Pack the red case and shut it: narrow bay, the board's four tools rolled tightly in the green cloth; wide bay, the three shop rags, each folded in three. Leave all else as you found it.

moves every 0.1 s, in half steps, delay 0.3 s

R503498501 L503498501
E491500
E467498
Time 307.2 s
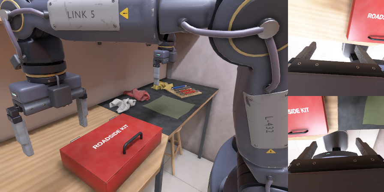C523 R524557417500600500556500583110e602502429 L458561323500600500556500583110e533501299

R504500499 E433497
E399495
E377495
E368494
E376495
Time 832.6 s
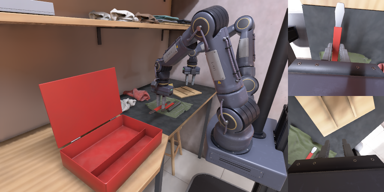C523 R588598534500600500599500510034e644498499 L528605453500600499422501562020e555500393

L541516590500498500500
L540516589
L542516587
L536516575
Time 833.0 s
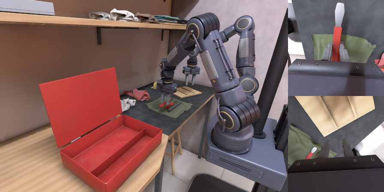C523 R588598534500600500599500510034e644498499 L536608470500600500421500562020e555504409

L528520556e504528548
L518524534e497522536
L508526516e497516524
L508526509e498514518
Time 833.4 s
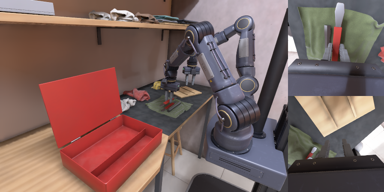C523 R588598534500600500599500510034e645498499 L545613489500600500421500561020e558510424

L506526506
L504514502
L502504499500498500500
hold
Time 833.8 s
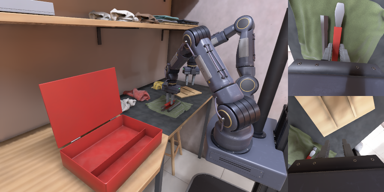C523 R588598534500600500599500510034e644498499 L547618493500600500421500561020e558514430

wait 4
L499498496
hold
hold
hold
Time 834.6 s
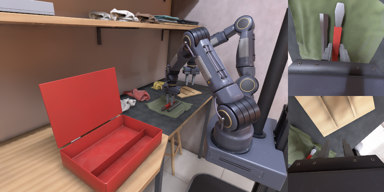C523 R588598534500600500599500510034e644498499 L548620494500600500420500561020e558515431

L502500499
L502504499
L502506499
L500504500
L500502500
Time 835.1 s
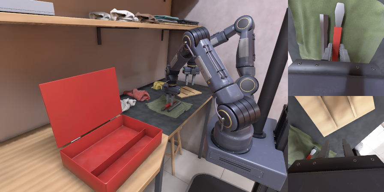C523 R588598534500600500599500510034e644498499 L547620494500600500420500561020e558515431

L501500497500500500510
L501498497500500500504
hold
hold
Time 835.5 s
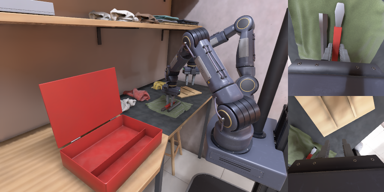C523 R588598534500600500599500510034e644498499 L548621494500600500420500561020e558515432

L501498497501500502496
hold
hold
hold
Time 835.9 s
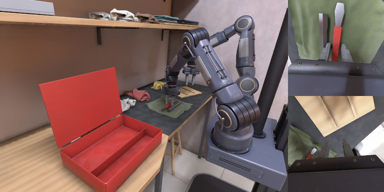C523 R588598534500600500599500510034e644498499 L548621494500600500420500561024e558515432

hold
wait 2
L501486497
L501472497
L499464496
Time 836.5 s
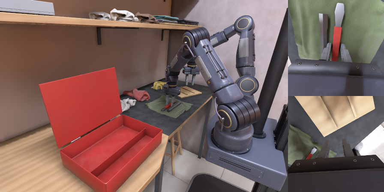C523 R588598534500600500599500510034e644498499 L548621494499600500420500561026e558515432

L496466486500500500497
L481470457
L466476424
L459478407
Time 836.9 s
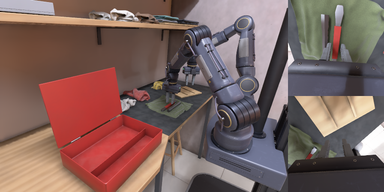C523 R588598534500600500599500510034e644498499 L547616493499600500420499561026e559513430

L459478403
L461480406499500498500
L459480407
L456480406
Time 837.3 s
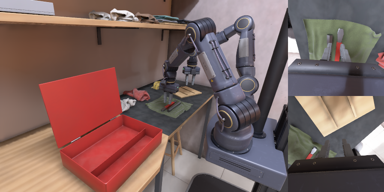C523 R588598534500600500599500510034e644498499 L540611478499600501420499561023e557507418

L457480404500500500497e494484422
L460480404e498486422
L459480407
L458480405
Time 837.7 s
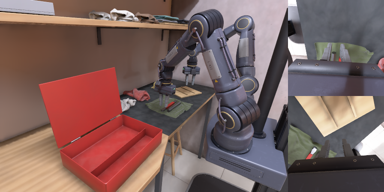C523 R588598534500600500599500510034e644498499 L532607459500600500420500560023e555502403

L458482405
L460484404
L462488408497500499500
L462492408496498498500
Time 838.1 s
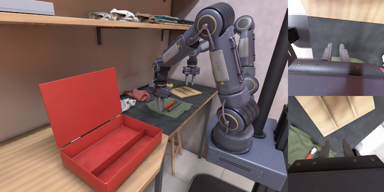C523 R588598534500600500599500510034e644498499 L523603439500600501420500561020e556499387

L463496409
L463498409498498497500
L466500410498498497497
L465502408495498496500
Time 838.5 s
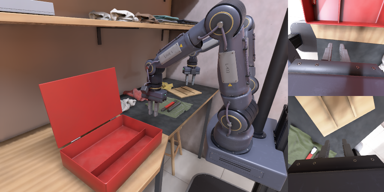C523 R588598534500600500599500510034e644498499 L514601420501600500420501560020e559498376

L466502410
L463502409498498497500
L463502409498498497500
L464504411495498496500
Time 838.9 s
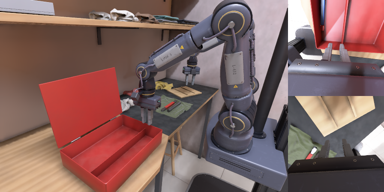C523 R588598534500600500599500510034e644498499 L507601401504600498420505559017e560498371

L466502410495498496500
L466502410
L465502408498498497497
L466502410495496496500
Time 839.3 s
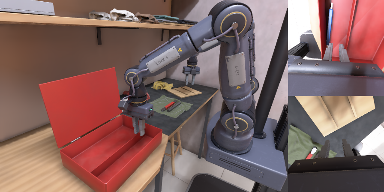C523 R588598534500600500599500510034e644498499 L499602383507600496419508558017e558499369

L469502417
L481502447
L494500480500500500500
hold
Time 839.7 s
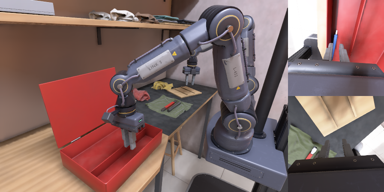C523 R588598534500600500599500510034e644498499 L491603364510599494418512556017e553502368

hold
L502498499
L502498499
hold
hold
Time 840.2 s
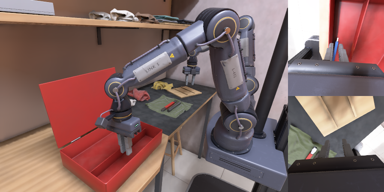C523 R588598534500600500599500510034e644498499 L490603359510599494418512556014e550503368

hold
hold
L502498503
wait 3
L503516498498500497500
L502532496497500495500
L502542496497500495500
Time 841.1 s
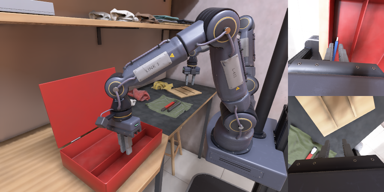C523 R588598534500600500599500510034e644498499 L489603360510599494418512556014e550503368

L502538496497500495500
L503532498
L502528499
L502524499
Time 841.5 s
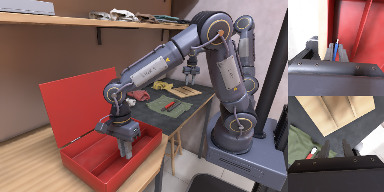C523 R588598534500600500599500510034e644498499 L490609359513599492418515556014e546506369

L503524501
L503524501
L502522499
L502522499
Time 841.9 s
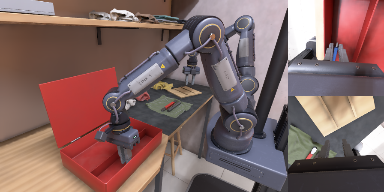C523 R588598534500600500599500510034e644498499 L490615359514599491419517556014e542508370

L501522502
hold
hold
L498498501501502502500
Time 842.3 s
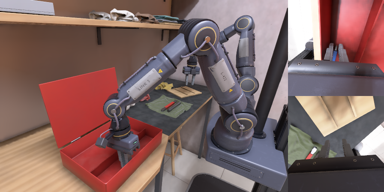C523 R588598534500600500599500510034e644498499 L490620359514599491419517556014e540510370

L493500504503504505500
L492500506504504507500
L493500507504504507500
L493500507504506507500
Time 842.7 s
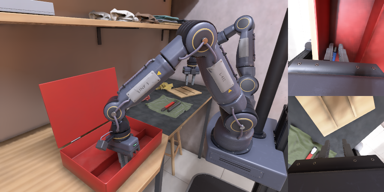C523 R588598534500600500599500510034e644498499 L490622359514599491419517556014e539511371

L493500507504506507500
L492500506504504507500
L490500507506504508500
L493498507507504507500
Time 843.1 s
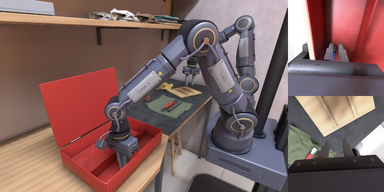C523 R588598534500600500599500510034e644498499 L488622360510599493420512559014e539510370

L493498507504506507500
L492500506504506507500
L493500507504504507500
hold
